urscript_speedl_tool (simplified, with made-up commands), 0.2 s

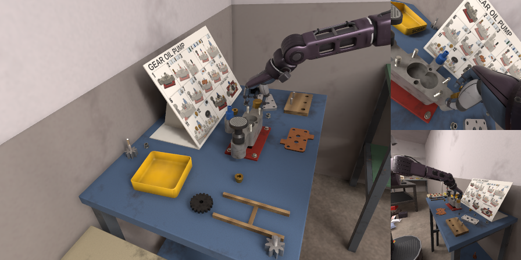R 150 424 725, 1 100 0, -90 0 44, 16, tips 14 20 104, 13 60 105, 5 37 62, -8 34 55, -18 32 50. Base. Camera 518, -6 57 82, 100 10 0

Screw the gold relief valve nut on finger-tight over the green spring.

speedl(in_tool([0.000, 0.000, 0.000, 0.00, 0.00, 0.00]), a=5)
rq_move(205)
set_thumb([-0.005, -0.002, -0.001])
set_index([0.000, 0.000, 0.000])
set_middle([0.000, 0.000, 0.000])
set_ring([0.000, 0.000, 0.000])
set_little([0.000, 0.000, 0.000])
set_base([0.000, 0.000, 0.00])
